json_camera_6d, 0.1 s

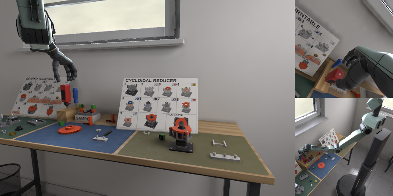R -513 -118 1051, 5 98 17, 34 -18 92, 62, tips 19 16 148, 27 97 149, 5 97 150, -16 97 145. Base. Camera 1096, -1 -99 -17
{"arm": {"position": [-0.513, -0.118, 1.051], "rotation": [-0.939, -0.010, 0.344, 0.340, -0.177, 0.924], "gripper": 0.062, "thumb": [0.019, 0.016, 0.148], "index": [0.027, 0.097, 0.149], "middle": [0.005, 0.097, 0.150], "ring": [-0.016, 0.097, 0.145]}, "base": [0.000, 0.000, 0.000]}

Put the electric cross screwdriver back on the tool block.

{"done": true}
